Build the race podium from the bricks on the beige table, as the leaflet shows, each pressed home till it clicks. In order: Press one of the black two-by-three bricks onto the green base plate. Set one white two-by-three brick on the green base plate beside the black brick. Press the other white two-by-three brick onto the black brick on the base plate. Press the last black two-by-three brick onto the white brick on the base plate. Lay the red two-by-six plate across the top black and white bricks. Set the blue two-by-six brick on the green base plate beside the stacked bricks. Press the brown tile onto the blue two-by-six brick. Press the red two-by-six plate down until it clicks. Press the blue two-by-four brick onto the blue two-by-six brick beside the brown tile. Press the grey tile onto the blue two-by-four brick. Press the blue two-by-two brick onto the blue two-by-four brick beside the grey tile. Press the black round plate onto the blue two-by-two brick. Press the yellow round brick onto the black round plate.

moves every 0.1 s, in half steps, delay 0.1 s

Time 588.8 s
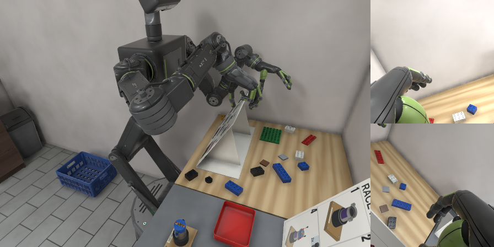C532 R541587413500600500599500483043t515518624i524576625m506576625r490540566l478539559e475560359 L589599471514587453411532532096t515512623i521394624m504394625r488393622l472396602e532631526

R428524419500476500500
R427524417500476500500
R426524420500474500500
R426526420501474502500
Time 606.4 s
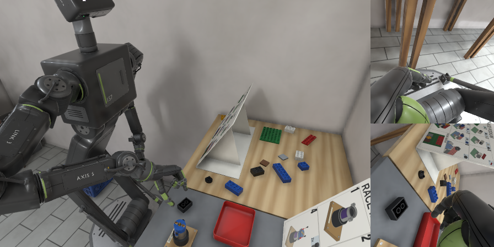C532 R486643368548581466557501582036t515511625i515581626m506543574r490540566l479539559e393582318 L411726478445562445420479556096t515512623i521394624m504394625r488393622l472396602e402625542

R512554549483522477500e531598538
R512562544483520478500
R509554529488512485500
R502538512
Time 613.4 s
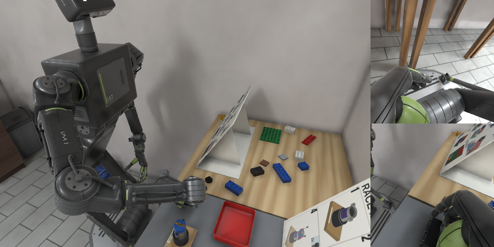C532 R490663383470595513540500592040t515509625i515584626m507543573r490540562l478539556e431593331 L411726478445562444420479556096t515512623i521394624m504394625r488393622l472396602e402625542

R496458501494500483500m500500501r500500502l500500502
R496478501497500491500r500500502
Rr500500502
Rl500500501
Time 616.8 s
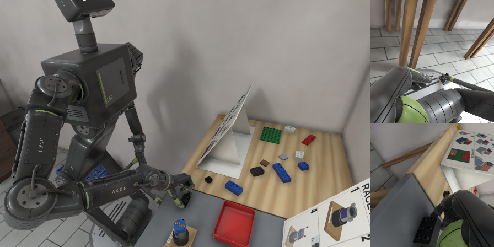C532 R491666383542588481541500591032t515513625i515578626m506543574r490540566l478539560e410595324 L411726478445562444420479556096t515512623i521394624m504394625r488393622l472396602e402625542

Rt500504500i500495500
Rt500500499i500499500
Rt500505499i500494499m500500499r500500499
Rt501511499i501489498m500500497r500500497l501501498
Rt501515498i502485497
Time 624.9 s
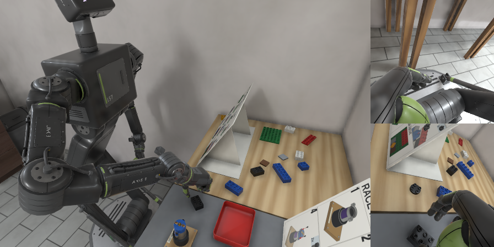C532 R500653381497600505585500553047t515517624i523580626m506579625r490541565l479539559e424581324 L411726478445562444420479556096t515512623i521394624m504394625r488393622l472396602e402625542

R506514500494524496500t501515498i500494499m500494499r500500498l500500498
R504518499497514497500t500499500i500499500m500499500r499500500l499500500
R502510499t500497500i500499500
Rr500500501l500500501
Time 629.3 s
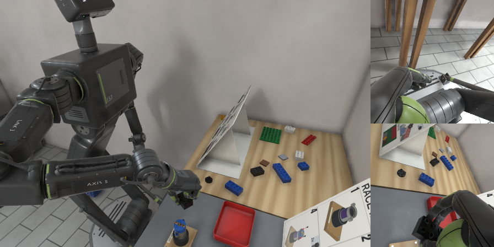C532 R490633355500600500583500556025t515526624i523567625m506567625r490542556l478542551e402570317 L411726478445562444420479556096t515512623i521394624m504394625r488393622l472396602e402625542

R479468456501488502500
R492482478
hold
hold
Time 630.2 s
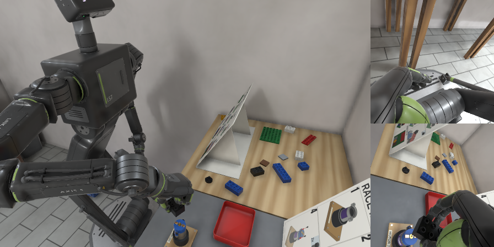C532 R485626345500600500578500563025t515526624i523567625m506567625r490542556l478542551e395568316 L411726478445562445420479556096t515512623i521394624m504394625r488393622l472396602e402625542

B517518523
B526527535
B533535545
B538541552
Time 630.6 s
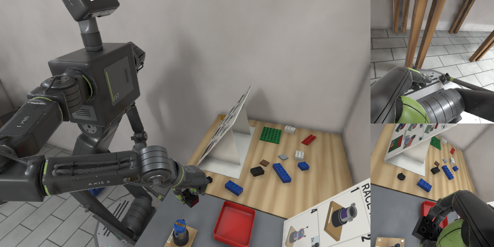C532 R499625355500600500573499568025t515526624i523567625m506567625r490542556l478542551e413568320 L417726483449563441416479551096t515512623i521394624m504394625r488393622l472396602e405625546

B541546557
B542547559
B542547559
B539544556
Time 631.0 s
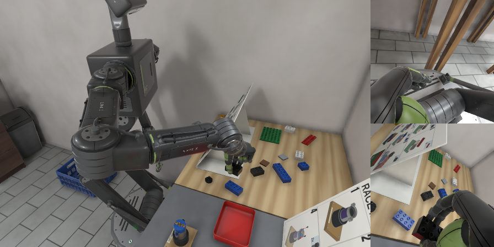C532 R536626385500600500561500579025t515526624i523567625m506567625r490542556l478542551e455568337 L434726498459562433409479537096t515512623i521394624m504394625r488393622l472396602e411625558

B535539549
B529532541
B522523530
B513514518
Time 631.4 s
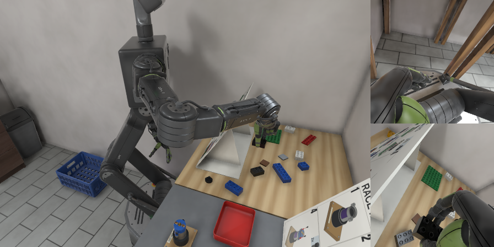C532 R565626418499600500549501587025t515526624i523567625m506567625r490542556l478542551e491568357 L446727514469562428405479523096t515512623i521394624m504394625r488393622l472396602e414625570

B506505509
B504501512
B507501525
B512504542
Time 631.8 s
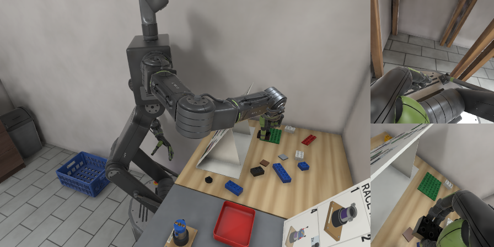C532 R570625427500600500545500589025t515526624i523567625m506567625r490542556l478542551e501568363 L448726517473562427404479518096t515512623i521394624m504394625r488393622l472396602e414625572

B516506556
B519508565
B520508569
R498498502 B520508569
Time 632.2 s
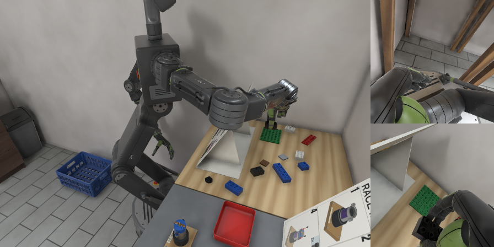C532 R585626449500600500531500595025t515526624i523567625m506567625r490542556l478542551e526568375 L450726519484562423402479503096t515512623i521394624m504394625r488393622l472396602e408625568

B518507564
B515506555
B512504543
B508502527
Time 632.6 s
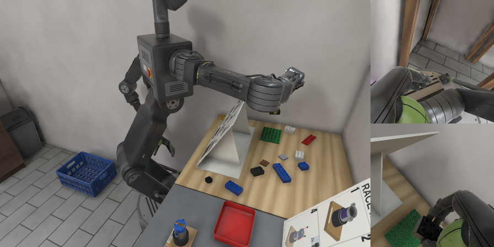C532 R598626479500600500512500599025t515526624i523567625m506567625r490542556l478542551e553568395 L452726522499562422403479485096t515512623i521394624m504394625r488393622l472396602e401625562

Rt502530488m500485494r500501500 B503501511
hold
hold
hold
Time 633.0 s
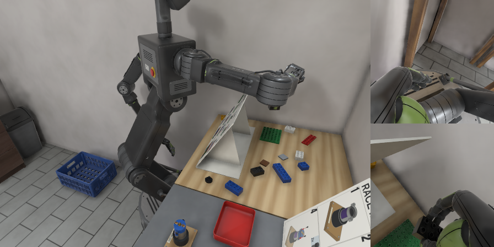C532 R600626487500600500507500600025t515526624i523567625m506567625r490543556l478542550e560568401 L452726523503562422404479480096t515512623i521394624m504394625r488393622l472396602e399625560

hold
hold
R501478503
R499462502500496500500
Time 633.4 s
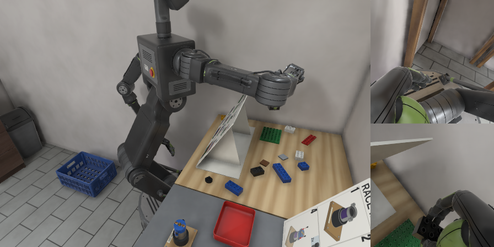C532 R599626486500600500507500600025t515526624i523567625m506567625r490543556l478542550e559568401 L452726523503562422404479480096t515512623i521394624m504394625r488393622l472396602e399625560

R497476501500478500500
R494506499499458502500
R491540500499444502500
R491566500499436502500
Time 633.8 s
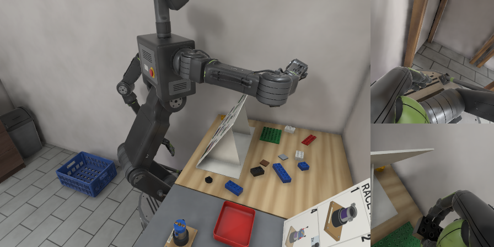C532 R599622486500600500491500600025t515526624i523567625m506567625r490543556l478542550e561568402 L452726523503562422404479480096t515512623i521394624m504394625r488393622l472396602e399625560

R491576500499434502500
R489574499499434502500
R488574496500434500500e530528553
R488574496500434500500e531530560
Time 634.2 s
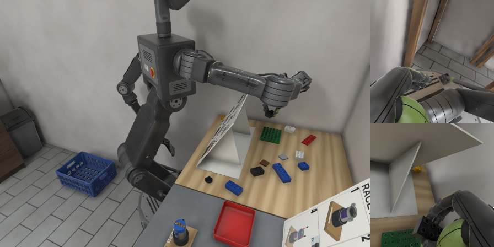C532 R597637485499600499446500584025t515526624i523567625m506567625r490543556l478542550e567574412 L452726523503562422404479480096t515512623i521394624m504394625r488393622l472396602e399625560

R489576499500436500500e524532559
R491576500500442500500e522534560
R494566499498460499500
R496548500498480499500
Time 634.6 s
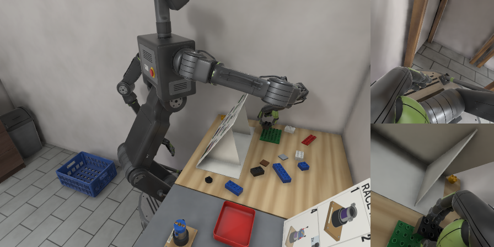C532 R595654485499600499414500551025t515526624i523567625m506567625r490543556l478542550e573581424 L452726523503562422404479480096t515512623i521394624m504394625r488393622l472396602e399625560

R498524499
hold
hold
R499498502t504531489
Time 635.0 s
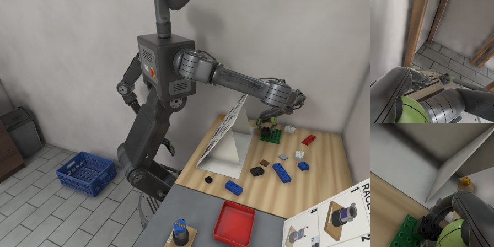C532 R594661485500600498410500543025t515526624i523567625m506567625r490543556l478542550e573585428 L452726523503562422404479480096t515512623i521394624m504394625r488393622l472396602e399625561

R499500502
R496506500502502501500
R493512496503504499500
R494508495503504499500
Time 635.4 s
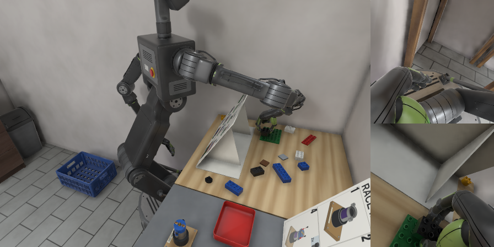C532 R594662485499600499410500544025t515526624i523567625m506567625r490543556l478542550e573585428 L452726523503562422404479480096t515512623i521394624m504394625r488393622l472396602e399625561

hold
hold
R499498502
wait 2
R499502502
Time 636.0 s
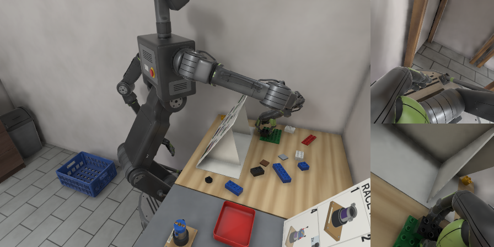C532 R593663484500600500411500545025t515526624i523567625m506567625r490543556l478542550e573585426 L452726523503562422404479480096t515512623i521394624m504394625r488393622l472396602e399625561

R499506502
R500506500
hold
R500502500498498499500
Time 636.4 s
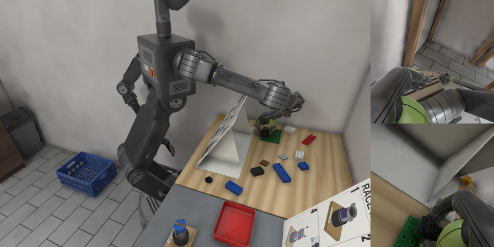C532 R593663484500600500411500545025t515526624i523567625m506567625r490543556l478542550e573586427 L452726523503562422404479480096t515512623i521394624m504394625r488393622l472396602e399625561

hold
R500502500500500500500
hold
R500498500
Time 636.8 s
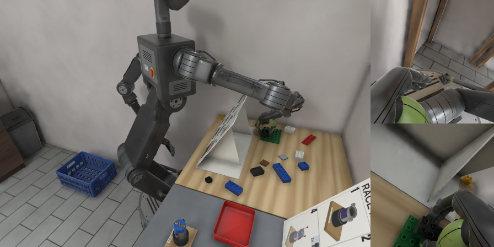C532 R593663484500600500411500545025t515526624i523567625m506567625r490543556l478542550e573586427 L452726523503562422404479480096t515512623i521394624m504394625r488393622l472396602e399625561

R500494500
hold
hold
hold
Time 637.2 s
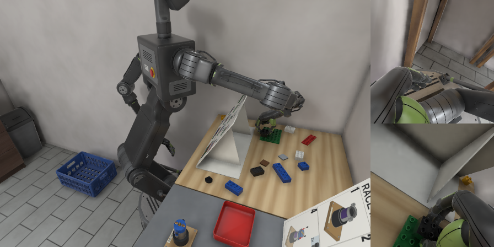C532 R593663484500600500411500545025t515526624i523567625m506567625r490543556l478542550e573585427 L452726523503562422404479480096t515512623i521394624m504394625r488393622l472396602e399625561

R498502499
R498506499500498500500
hold
hold
R499506502
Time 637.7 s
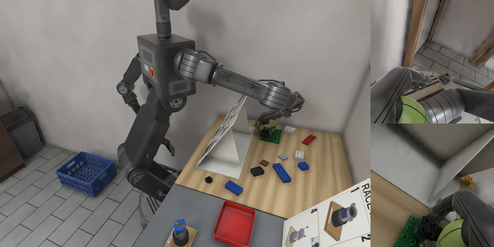C532 R593663484500600500410500544025t515526624i523567625m506567625r490543556l478542550e573586427 L452726523503562422404479480096t515512623i521394624m504394625r488393622l472396602e399625561

R499512502
R499518502
R499522502
R500526500
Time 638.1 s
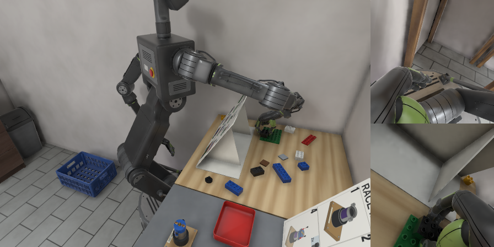C532 R593664484500600500410500544025t516526624i523567625m507567625r490543556l478542550e573586427 L452726523503562422404479480096t515512623i521394624m504394625r488393622l472396602e399625561

R498530499
hold
R498528499
R500516500
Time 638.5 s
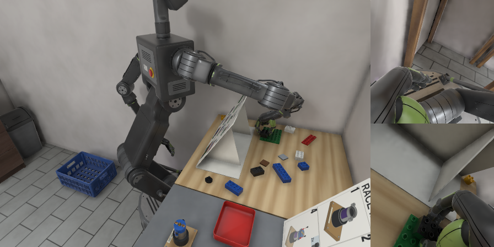C532 R593664484501600500410501544025t516526624i524567625m507567625r490543556l478542550e573587427 L452727523503562422404479480096t515512623i521394624m504394625r488393622l472396602e399625561

R500504500
R500502500
hold
hold
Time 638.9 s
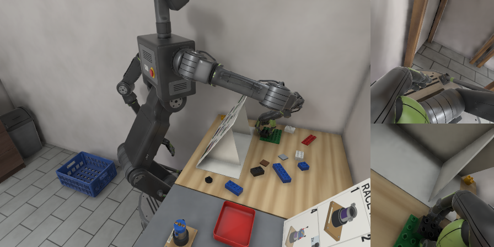C532 R593664484500600499410500544025t516526624i523567625m507567625r490543556l478542550e572586427 L452726523503562422404479480096t515512623i521394624m504394625r488393622l472396602e399625561

R500508500
R499514502
R499518502
R500524500
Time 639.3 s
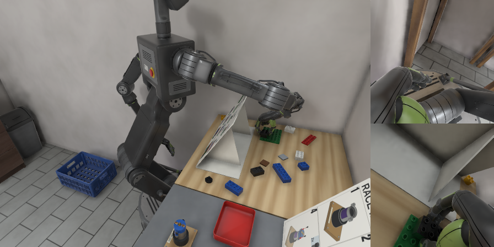C532 R593664484500600500410501544025t516526624i523567625m507567625r490543556l478542550e572587427 L452726523503562422404479480096t515512623i521394624m504394625r488393622l472396602e399625561

R500530500
R498534499
R498536499
R498532499
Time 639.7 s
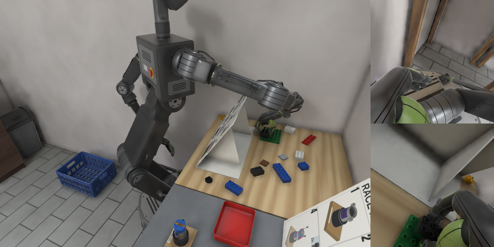C532 R593664484502600500410502544025t516526624i524567625m507567625r490543556l478542550e572587427 L452727523503562422404479480096t515512623i521394624m504394625r488393622l472396602e399625561

R498520499e500502504
R499506497
R500504500
R500504500
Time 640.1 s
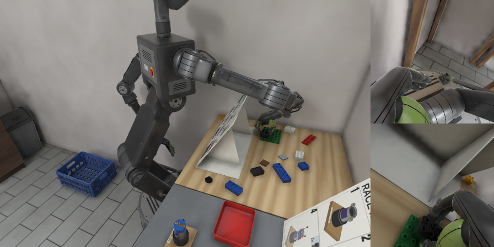C532 R593664484501600499410501544025t516527624i523567625m507567625r490543556l478542550e573586428 L452727523503562422404479480096t515512623i521394624m504394625r488393622l472396602e400625560

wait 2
Rt502523493i499487497m499488496
Rt500508498i500496499m500496499
Rt500499500i500501500m500501500
Rt500497500i499503500m500503500
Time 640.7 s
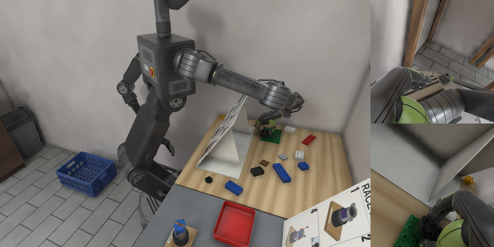C532 R593664484500600500410500544026t516526624i524567626m506567625r490543556l478542550e573586427 L452726523503562422404479480096t515512623i521394624m504394625r488393622l472396602e400625560

Rt500495500i499505500m500505500
Rt500495501i500505500m500505500r500498503l500498504
Rt499494501i500503500m500503500r500499503l500499503
Rt499494501r500498507l501498506
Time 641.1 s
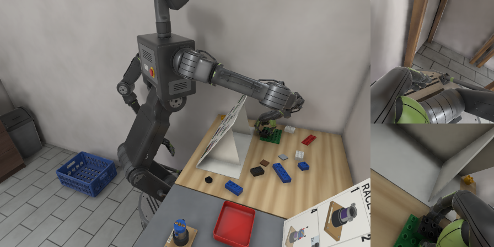C532 R593664484500600500410500544033t516524624i523572626m507572625r490543557l478541551e573586427 L452726523503562422404479480096t515512623i521394624m504394625r488393622l472396602e400625560

R500502500t499494501r500500504l500499503
R500488500t499494501r500500504l500500502
R500474500500500500500r500500502l500500502
R499470502498500495500t499500500
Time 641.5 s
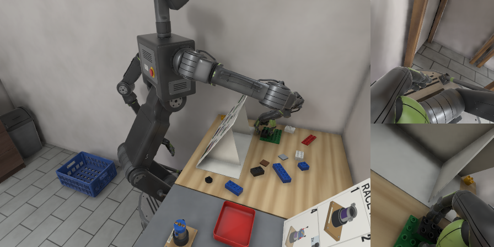C532 R593663484500600499410500544039t515519625i523573626m507573625r490541563l478540556e573586427 L452726523503562422404479480096t515512623i521394624m504394625r488393622l472396602e400625560

R496476504495500491500t500502500r500500502
R496484504t500503500r500500502l500500502
R496494503499500497500r500499501
Rr500499501l501500501
